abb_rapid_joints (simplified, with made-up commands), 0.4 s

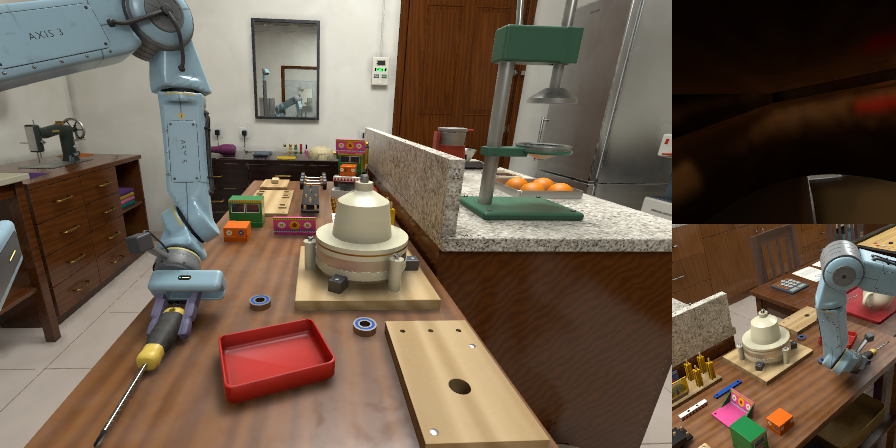R joints -18 64 -12 123 -59 54 -17, 356 -85 14, -44 -73 -53, 85 -52 1, 31. Torso joints 583. Base. Camera 323 -576 312, 53 79 -31, 84 -55 2
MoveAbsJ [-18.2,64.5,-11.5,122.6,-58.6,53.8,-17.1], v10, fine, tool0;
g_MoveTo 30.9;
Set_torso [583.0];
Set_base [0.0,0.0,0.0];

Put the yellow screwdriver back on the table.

MoveAbsJ [-17.9,64.3,-11.5,122.8,-58.7,53.0,-16.8], v10, fine, tool0;
g_MoveTo 44.1;
Set_base [-0.1,-0.1,0.0];
